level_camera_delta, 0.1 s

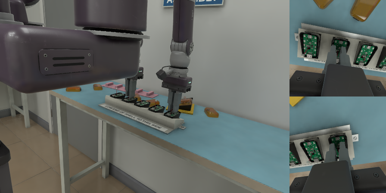R 126 239 659, -1 100 0, 79 0 -61, 11. L -45 237 792, 1 100 0, 79 0 -61, 11. Base. Camera 302, 2 30 96, 100 -8 0

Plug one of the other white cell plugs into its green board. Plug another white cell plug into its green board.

R501498500500500501500 L500498500499500499500 B500500500
